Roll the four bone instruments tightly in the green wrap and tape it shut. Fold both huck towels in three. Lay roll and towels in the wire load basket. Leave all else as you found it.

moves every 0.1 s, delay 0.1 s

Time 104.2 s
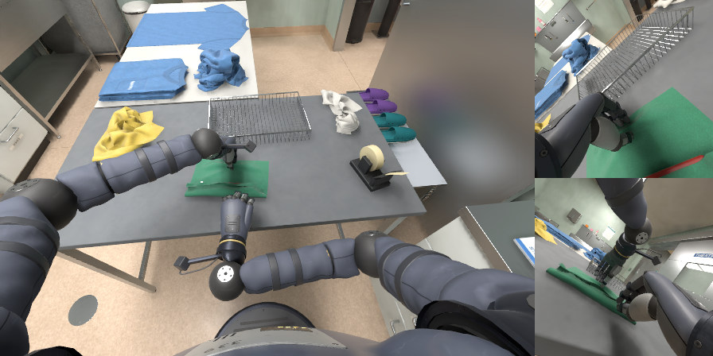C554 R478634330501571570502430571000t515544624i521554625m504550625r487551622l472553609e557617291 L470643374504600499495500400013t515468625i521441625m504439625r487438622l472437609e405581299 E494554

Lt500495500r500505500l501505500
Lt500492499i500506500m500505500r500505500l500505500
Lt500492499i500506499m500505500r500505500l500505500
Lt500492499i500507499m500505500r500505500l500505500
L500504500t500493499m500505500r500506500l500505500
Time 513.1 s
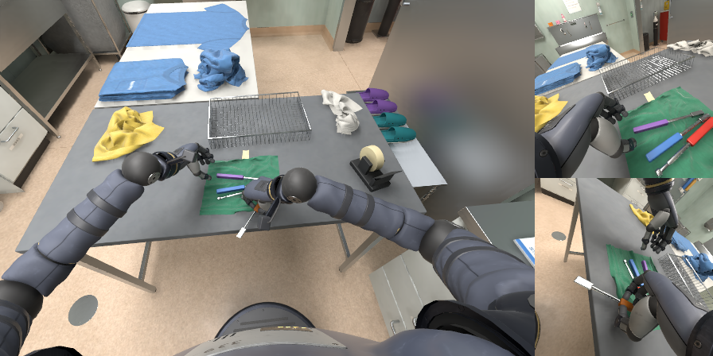C554 R493642330500600500417500556003t518533606i518558609m506545563r490543556l478542551e588607292 L453629356540591513506511401044t515483625i521424626m504424625r487423621l473421609e388603259 E494554

L481494485499496499500
L486496490
L493498495499499500500
hold
hold
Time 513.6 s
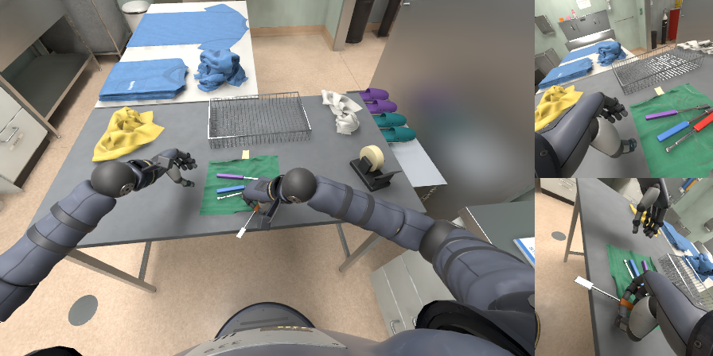C554 R493642330500600500417500556003t518533606i518558609m506545563r490543556l478542551e589607292 L445627350540591514511510401045t515483625i521423626m504423625r487422621l473421609e383600253 E494554

hold
R500496502500503500500 L499498498
R499491506500507501500 L498497496500500501500
R498489509500510501500 L497498494
R497490511500512500500 L497499493
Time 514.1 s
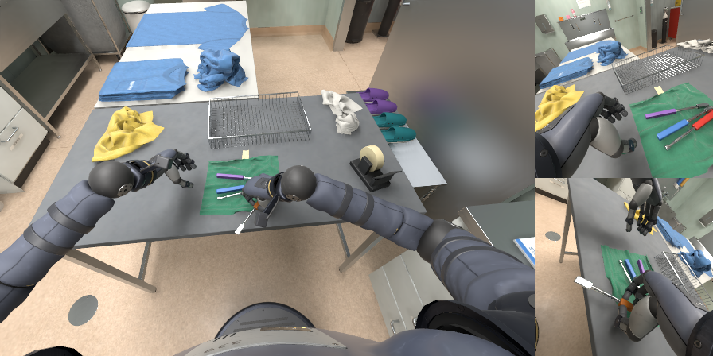C554 R493640332499600500423500563003t518533606i518558609m506545563r490543556l478542551e587608293 L444626348539591513511510401045t515483625i521423626m504423625r487422621l473421609e382599252 E494554

R495493513500514500500 L496500492
R495496514500514500500 L496501491500500501500
R494498513500513500500 L496501491499500501500
R494498513500514499500 L497500492
R494498513500514499500 L497501492
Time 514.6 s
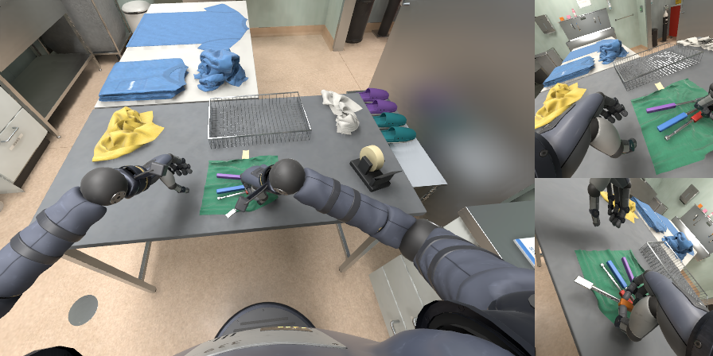C554 R490637339500600500441500581003t518533606i518558609m506545563r490543556l478542551e578611294 L442626344538591513511509401045t515483625i521423626m504423625r487422621l473421609e379597248 E494554

R494498513500513500500 L496501492499500501500
R494499513500513500500 L496500492e493492495
R494499513501514500500 L497500492
R495499513501514500500 L496501491
R495500513500514500500 L496501491499500500500
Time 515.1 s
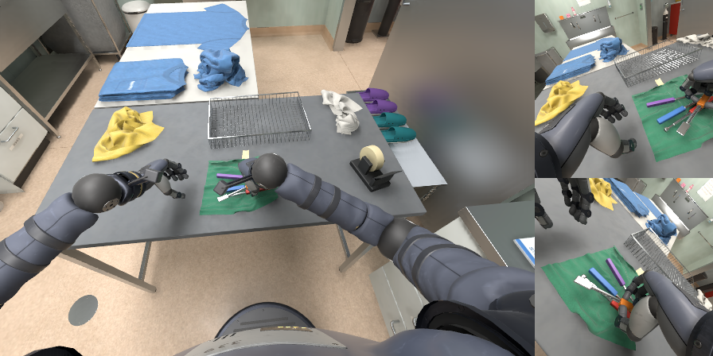C554 R487637347500600500464500593003t518533606i518558609m506545563r490543556l478542551e568612296 L440627339537592512511509401045t515483625i521423626m504423625r487422621l473421609e376594244 E494554

R494501514500514500500 L497500492
R494502514500513500500 L497500492499500501500
R494502512500512500500 L497501493
R495501511500511500500 L497500493
R497501509501509499500 L498500494
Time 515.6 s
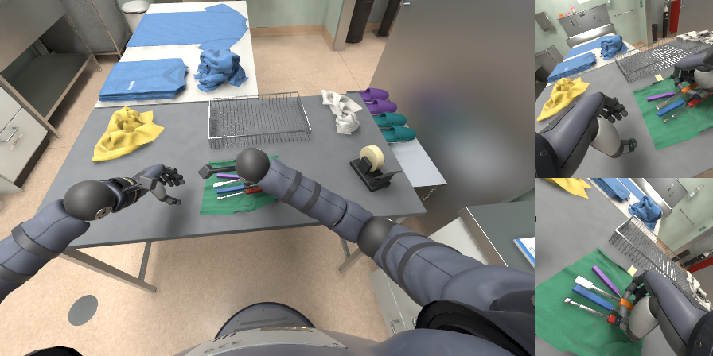C554 R483638354499600499487501599003t518533606i518558609m506545563r490543556l478542551e558612297 L439627335537592511511508401045t515483625i521423626m504423625r487422621l473421609e374591241 E494554

R498501506501506499500 L498501496
R498501502500503500500
R500500501e501498503
hold
R501499500
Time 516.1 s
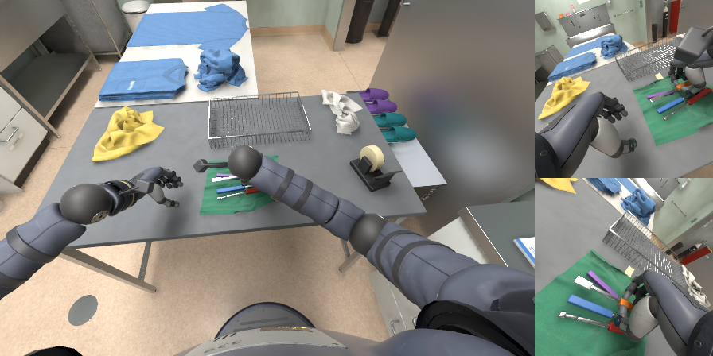C554 R483638355500600500493500600003t518533606i518558609m506545563r490543556l478542551e556611298 L438627334537592511511507401045t515483625i521423626m504423625r487422621l473421609e373590240 E494554

hold
R500500500
R500502500500501500500
R500504501
R500505501500502500500
R501505501500503500500
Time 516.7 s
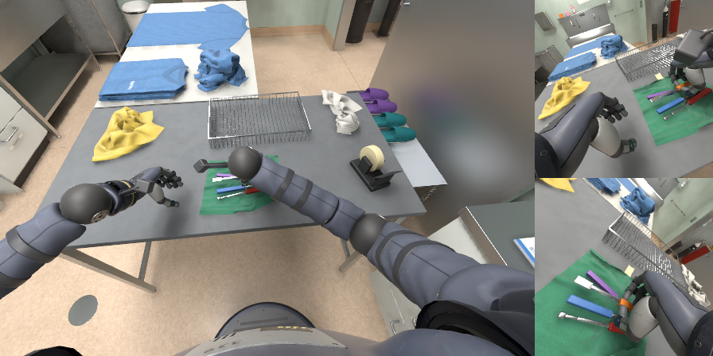C554 R483639356500600500494500600003t518533606i518558609m506545563r490543556l478542551e556612298 L438627334537592511511507401045t515483625i521423626m504423625r487422621l473421609e373590240 E494554

R501505501
R501505500500501500500
R500506500500501500500
R500506500
R500505500
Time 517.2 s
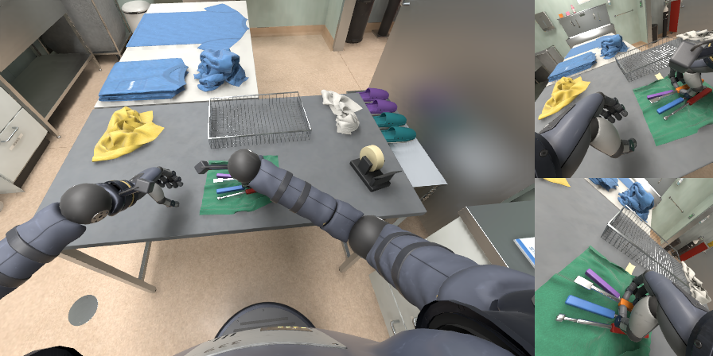C554 R483642356500600500498500600003t518533606i518558609m506545563r490543556l478542551e555612297 L438627334537592511511507401045t515483625i521423626m504423625r487422621l473421609e373590240 E494554

R500504500
R501504500
hold
hold
hold
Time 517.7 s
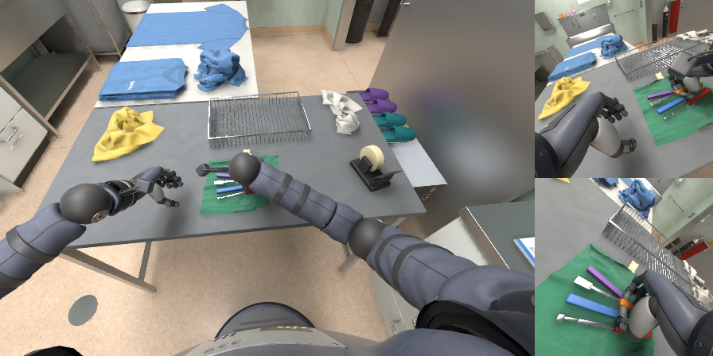C554 R483644356500600500498500600003t518533606i518558609m506545563r490543556l478542551e555613296 L438627334537592511511507401045t515483625i521423626m504423625r487422621l473421609e373590240 E494554

hold
R500500500501501500500t500504498i501495497
Rt500501500i500499500
R499500500t500499500i500501500
Rt500497501i500503500
Rt500496500i500503499
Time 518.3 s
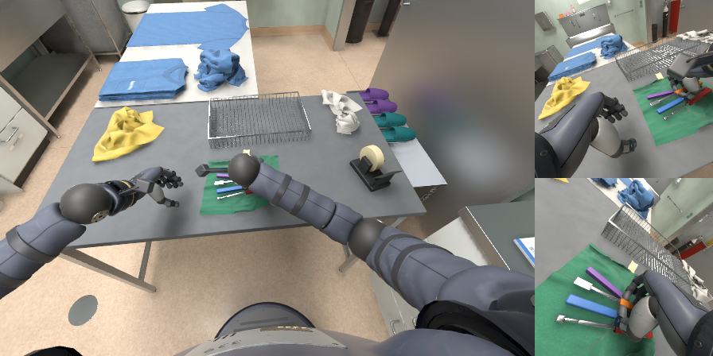C554 R483644356500600501498499600006t518532607i518560609m506545563r490543556l478542551e555613296 L438627334537592511511507401045t515483625i521423626m504423625r487422621l473421609e373590240 E494554

Rt500494500i499507499m500500501r500500501l500500501
Rt499496500m500499505r500500503l501498503
Rt499498500m500498507r500499503l501497504
R501497500m500498508r500498507l500499503
R501491500m500500506r500499504l500499502
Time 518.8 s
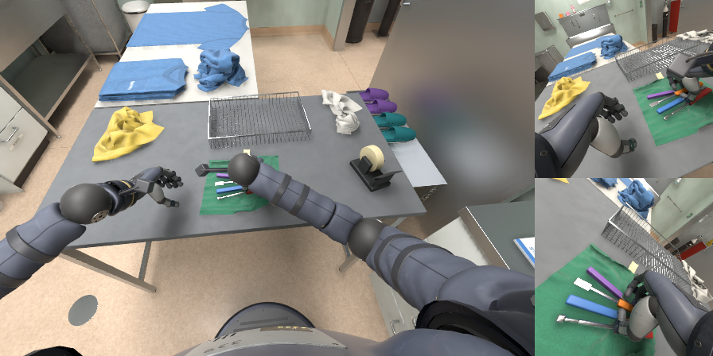C554 R483644356500600501498499600013t517527607i517567608m506543568r490542559l479540554e555613296 L438627334537592511511507401045t515483625i521423626m504423625r487422621l473421609e373590240 E494554

R503485499500499501500m500500504r500500504l500500502
R507482497500498502500r500500502
R514482494500498504500m500500502r500500502l500500502
R519485491500498507500r500500502
R523488490501497509500r500500502l500500502
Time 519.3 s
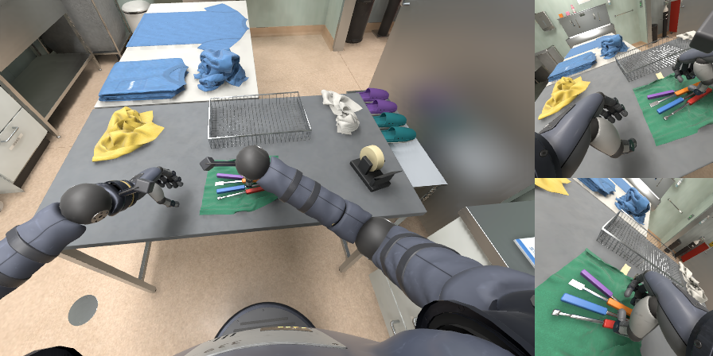C554 R488635354493600501496499600013t517527607i517567608m506543574r490541565l478539557e562613295 L438627334537592511511507401045t515483625i521423626m504423625r487422621l473421609e374590240 E494554

R524489490501497509500e536503488
R523489491501497509500
R520490492501497508500l501500501
R517492492501497506500
R513493494501498505500
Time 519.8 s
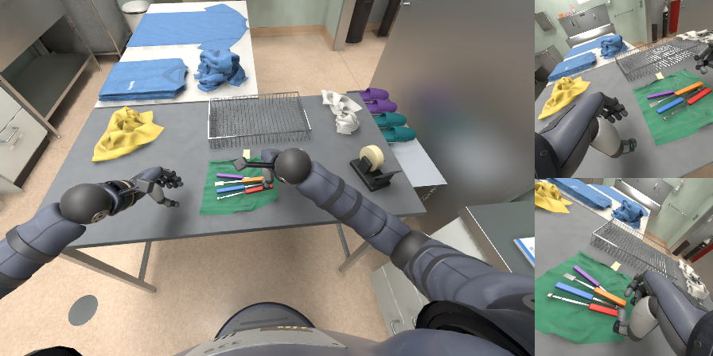C554 R499629349478598502490495599013t517527607i517567608m506543574r490541566l479539559e579614289 L438627334537592511511507401045t515483625i521423626m504423625r487422621l473421609e373590240 E494554

R509495496
R504498499500499501500
hold
hold
hold
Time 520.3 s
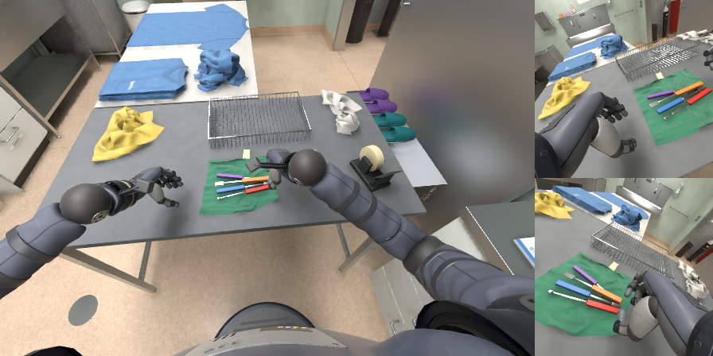C554 R501628348476597503489495599013t517527607i517567608m506543574r490541566l479539559e582614287 L438627334537592511511507401045t515483625i521423626m504423625r487422621l473421609e373590240 E494554

Ri500501501
Rt501495507i499507509m499501508r500499504l500499501
Rt501482516i500522517m498509529r499499522l502496511
Rt501472517i501529515m498536547r497522548l499507536
Rt500469509i504529506m498558540r496550551l495538547
Rt498479501i505516499m499552520r498565531l491565530
Rt497490499i503508499l494554509
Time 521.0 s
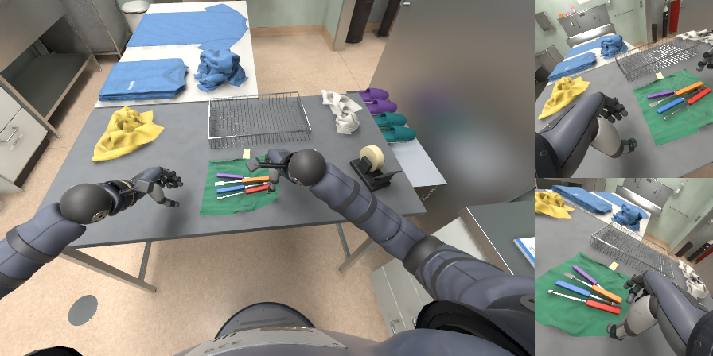C554 R501628348476597503489495599083t518496625i519601625m504587625r487572621l476558605e582614287 L438627334537592511511507401045t515483625i521423626m504423625r487422621l473421609e373590240 E494554

Rt497495499m500511500r501518499l498529495
Rr500507499l500511495
hold
R500500499t500511501i500493501m500491500r500494499l500494503 Lt500498500i500502500m500501500r500505500l500505500
Ri500488501m500488500r500489499l500490505 L501500500t500493499i500504499
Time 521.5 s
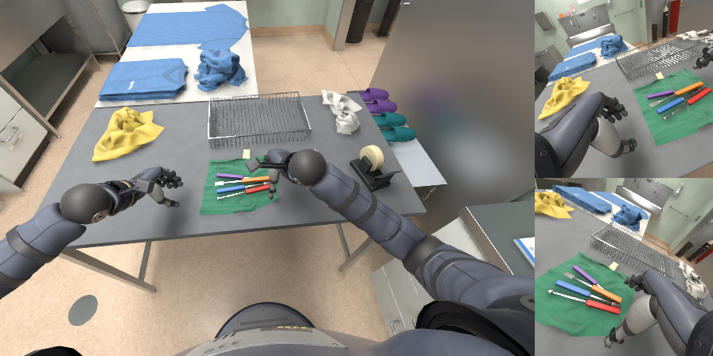C554 R501628348476597503489495599096t515489623i521605625m504606626r487606622l472602604e582614287 L438627334537592511511507401045t515483625i521423626m504423625r487423621l473421609e373590240 E494554

R501501498499500499500t500513500m500489499r500490499l500490505 L502500499499500501500t500498500i500501500
R501501497t500511500i500494499m500489500r500488500l500489502 Lt500495499i500503499m500502499
R501500497499500499500t500513500i500493499m500488500r500487500l500489501 L502500500t500500501i500502500m500503500
R501500497498500498500t500513500i500490499m500488500r500487500l500489500 L503500500t500498500i500502500m500501500
R500500497t500512500i500489500m500488500r500488500l500490500 L503500500500500501500t500501500m500501500
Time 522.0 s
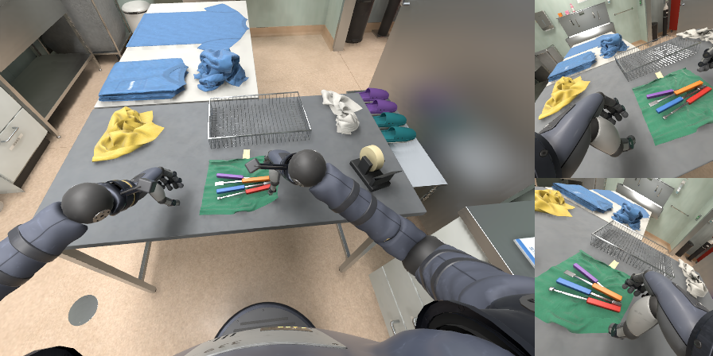C554 R502628347477597501489496599063t515509624i521589626m504586625r487585621l472583609e582614287 L439627334536593510511507401036t515478625i521428625m504426625r487427621l473425609e374591241 E494554

R500501497499500499500t500510500i500488500m500488500r500489500l500495500 L502500500m500501500
R501501497499500498500t500499500i500499500m500499500r500496500l501500500 L502500499
R501500497499500498500t500504500i500497500m500499500r500497500l500499500 L502500499499500500500
R500500497499500499500i500495500m500497500r500498500 L503500500499500501500
R500500497499500499500t500504500i500496500m500496500 L503500500
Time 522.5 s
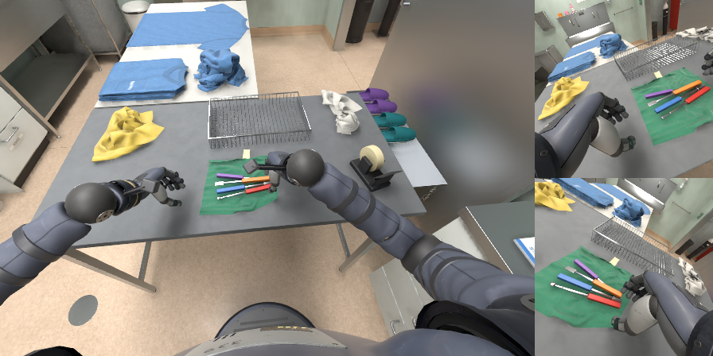C554 R502629345480598499489499599044t515518624i521578625m504577625r487575621l473576609e581614288 L440627334535593509511506401036t515479624i521428625m504427625r487427621l473425609e375592242 E494554

R501500497499500498500t500501500r500499500
R501500497499500498500t500502500i500499500 L502500500
R500500497499500499500t500507499i500496500m500498500 L502500500499500501500
R500500497498500499500t500501500i500499500m500499500 L502500500
R501500497498500498500t500498500i500499500 L503501500
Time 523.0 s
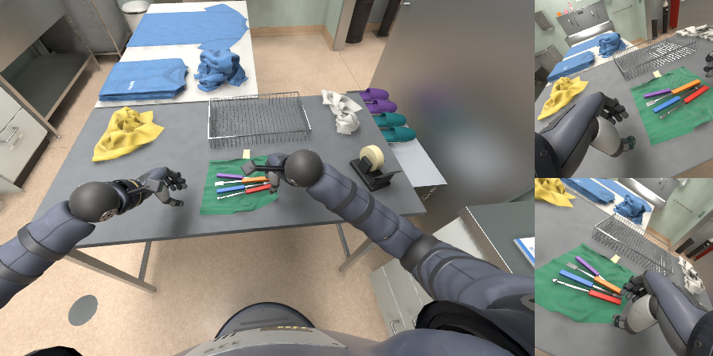C554 R502629344483598497489501599033t515525624i521572625m504572625r487573621l472575609e580614288 L441627334533594509511505401036t515479624i521428625m504427625r487427621l473425609e376593243 E494554

R501500497
R501500497499500498500 L502500499499500501500
R501501496 L502500499
R500501497499500499500 L503500500
R501501497499500498500 L502500500
